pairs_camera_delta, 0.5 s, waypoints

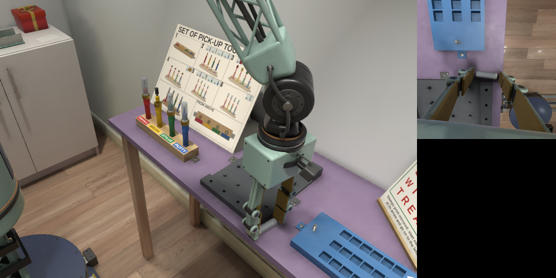R 136 190 778, -1 80 60, -82 33 -46, 71. Camera 637, 1 -80 -59

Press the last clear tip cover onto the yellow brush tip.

position x=+0 y=+4 z=+3 rotation rx=+0.5 ry=+0.1 rz=-0.1 grip=-40
